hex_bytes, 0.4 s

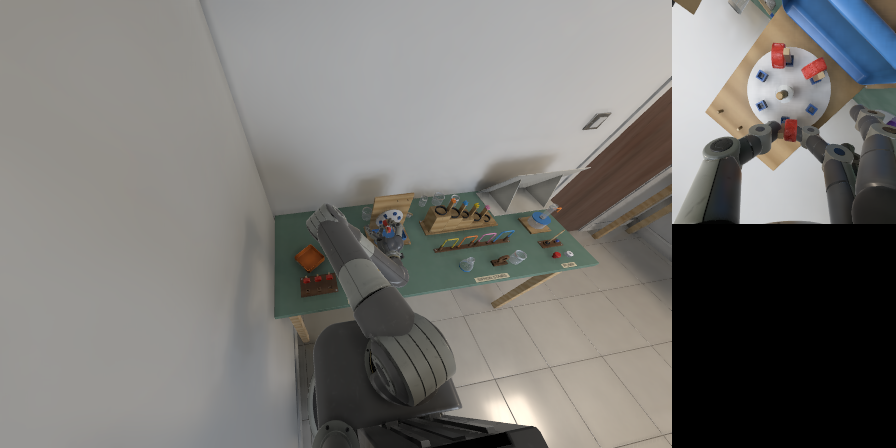R 247 841 663, 4 6 100, -78 63 -1, 3, tips 0 -15 174, 30 94 176, 0 11 176, -30 95 176. Base. Camera 998, 0 79 62, 100 0 0

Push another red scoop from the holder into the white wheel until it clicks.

7D281A8E0800800800FFF800800800800800800800800800800800800800800800
